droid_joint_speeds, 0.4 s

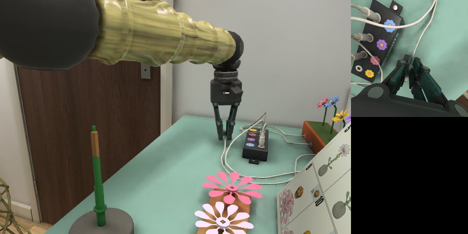R joints 86 7 87 72 84 85 156, 842 160 36, 5 -1 -100, -100 3 -5, 10. Torso joints 594. Camera 756 -526 284, -8 95 -29, 100 9 2

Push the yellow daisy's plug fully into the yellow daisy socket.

[0.27, -0.02, -0.22, 0.35, -0.60, -0.10, -0.31, 1.00, -0.001]
